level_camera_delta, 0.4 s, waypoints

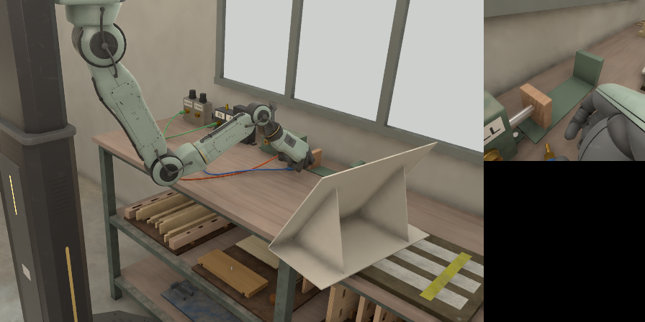R 217 663 1492, 10 88 47, 92 10 -38, 13, tips 23 34 129, 23 80 130, 8 52 89, -14 48 80. Base. Camera 694, 2 40 91, 100 -5 0

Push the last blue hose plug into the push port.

R507519519500505500500t500499500i500500500m500500500r500500500 B500500500
